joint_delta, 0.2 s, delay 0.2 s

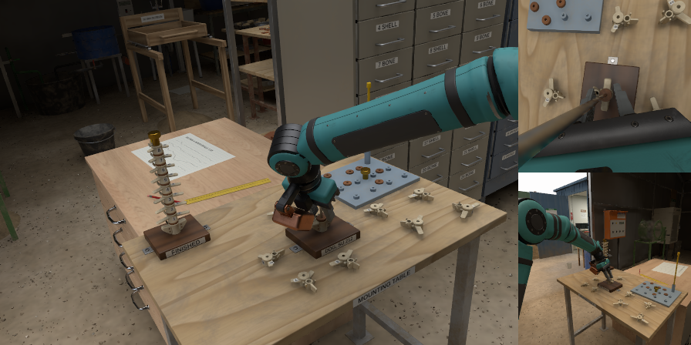R joints -9 21 92 -30 71 -71, 840 15 67, 4 -47 -88, -100 -2 -4, 33. Camera 338 740 605, 62 -66 -43, -76 -65 -10

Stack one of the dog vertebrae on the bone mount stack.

R485490493509518498500
